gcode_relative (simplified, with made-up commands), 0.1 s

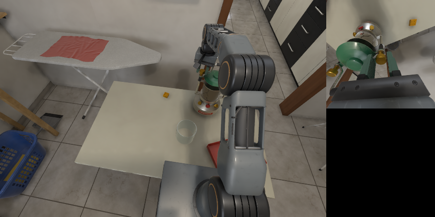R 627 68 291, -1 0 -100, 26 97 -1, 32. Base. Camera 11 177 812, 56 8 -83, 15 -99 0

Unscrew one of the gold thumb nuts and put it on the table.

G91 G1 X1.1 Y0.0 Z0.9 A0.0 B0.0 C-9.0 S39.5
